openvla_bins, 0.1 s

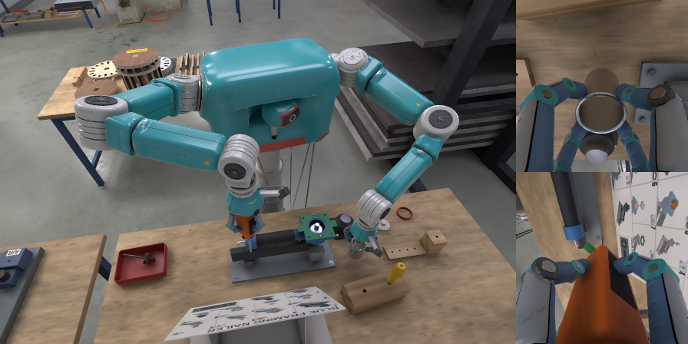R -26 120 679, 4 68 73, -71 53 -46, 35, tips 0 -24 122, 24 0 122, 0 25 122, -24 0 122. L 333 239 922, 6 68 73, -60 60 -52, 43, tips 0 28 123, 29 0 123, 0 -29 122, -27 0 123. Base. Camera 962, -5 -68 -73

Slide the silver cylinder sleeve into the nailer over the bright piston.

128 128 128 128 128 128 40 128 128 128 128 128 128 128 128 128 128 128 128 127 117 116 128 128 128 57 128 128 128 128 128 128 128 128 128 128 128 128 128 128 128
